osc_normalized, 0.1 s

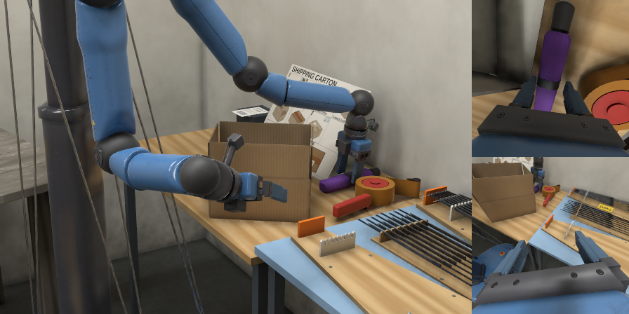R 430 -254 225, 33 82 -48, 94 -23 25, 94. L 547 393 43, -11 9 -99, 75 -65 -14, 54. Base. Camera 739 -1631 821, -24 91 -34, 97 25 0

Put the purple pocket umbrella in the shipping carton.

[0.000, 0.000, 0.000, 0.000, 0.000, 0.000, -1.00, 0.001, 0.004, -0.037, 0.000, 0.000, 0.000, -0.16, 0.000, 0.000, 0.000]
